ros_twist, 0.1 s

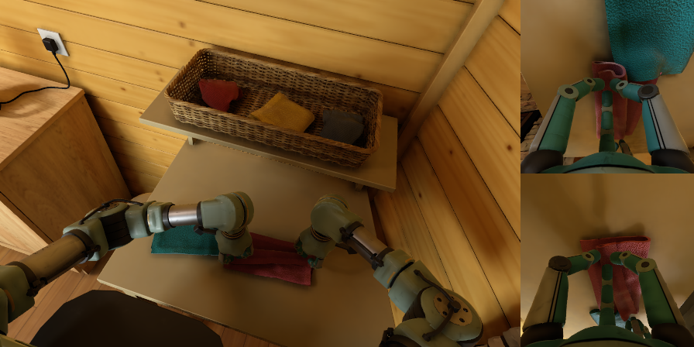R 514 -265 53, 1 0 -100, -85 53 -1, 15, tips 0 -20 147, 11 7 147, -12 7 147. L 447 -59 56, 1 -2 -100, 80 61 0, 10, tips 0 13 146, 11 -7 147, -11 -6 147. Base. Camera 118 -174 874, 60 13 -79, 29 -95 7

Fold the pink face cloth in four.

right_twist: {linear: {x: 0.001, y: -0.004, z: -0.001}, angular: {x: -0.02, y: 0.02, z: -0.12}}
right_gripper: {position: 0.000}
right_thumb: {thumb_x: 0.000, thumb_y: 0.038, thumb_z: -0.029}
right_index: {index_x: -0.083, index_y: -0.050, index_z: -0.055}
right_middle: {middle_x: 0.089, middle_y: -0.049, middle_z: -0.055}
left_twist: {linear: {x: 0.002, y: -0.001, z: -0.005}, angular: {x: 0.03, y: 0.03, z: 0.05}}
left_gripper: {position: 0.010}
left_thumb: {thumb_x: 0.000, thumb_y: 0.000, thumb_z: 0.000}
left_index: {index_x: 0.000, index_y: 0.000, index_z: 0.000}
left_middle: {middle_x: 0.000, middle_y: 0.000, middle_z: 0.000}
cmd_vel: {linear: {x: 0.000, y: 0.000}, angular: {z: 0.00}}
